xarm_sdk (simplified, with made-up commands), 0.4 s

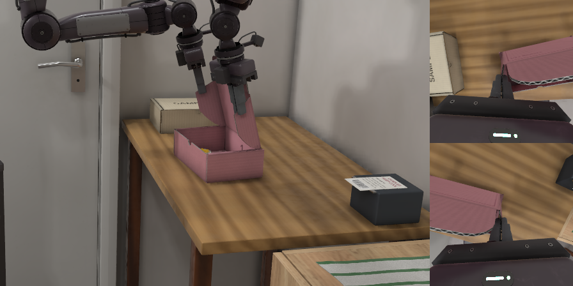R 493 -127 183, 24 -6 -97, 17 -98 10, 2. L 527 106 181, 29 -4 -96, -43 -90 -9, 2. Base. Camera -451 -1490 581, 52 81 -28, 85 -53 6
right.set_servo_cartesian([493.2, -126.8, 182.7, 174.0, -12.9, 11.2])
right.set_gripper_position(14)
left.set_servo_cartesian([527.1, 106.3, 181.5, -174.5, -16.1, -27.2])
left.set_gripper_position(14)
base.move(0.0, 0.0, 0.0)

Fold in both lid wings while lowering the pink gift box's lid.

right.set_servo_cartesian([491.1, -115.2, 179.9, 178.9, -15.2, -4.8])
right.set_gripper_position(3)
left.set_servo_cartesian([521.7, 95.6, 179.3, -178.8, -17.8, -11.8])
left.set_gripper_position(2)
base.move(0.0, 0.2, 0.0)
